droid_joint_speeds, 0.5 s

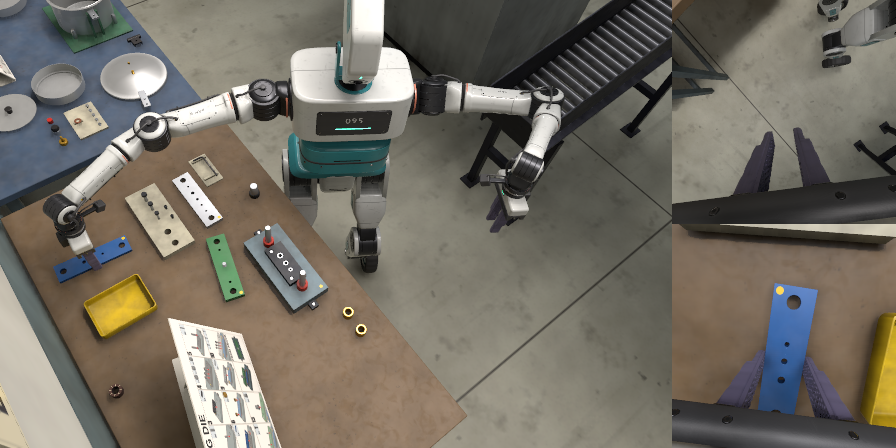R joints 84 76 -96 34 -82 83 -159, 352 -752 14, 0 0 -100, 89 45 0, 56. L joints 123 72 -107 107 -76 101 -55, 401 380 182, 0 0 -100, -100 -1 0, 29. Torso joints 356. Base. Camera 1131 -227 1453, -51 11 -86, 10 99 7

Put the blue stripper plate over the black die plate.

[0.15, 0.03, 0.03, 0.05, -0.13, 0.12, 0.03, 0.66, 0.00, 0.01, 0.00, 0.00, 0.00, 0.00, 0.00, 0.77, 0.000, 0.000, 0.000, 0.000]
